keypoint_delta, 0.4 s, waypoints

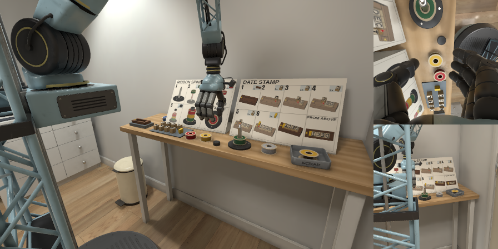R 108 213 792, -2 100 -4, -69 -4 -72, 71, tips 0 -50 176, 30 44 178, 0 45 178, -30 45 178. Base. Camera 347, -2 31 95, 100 6 0

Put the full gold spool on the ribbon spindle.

R464555525492499498508500502t500505500i500498500m500497500r500497500 B500500500
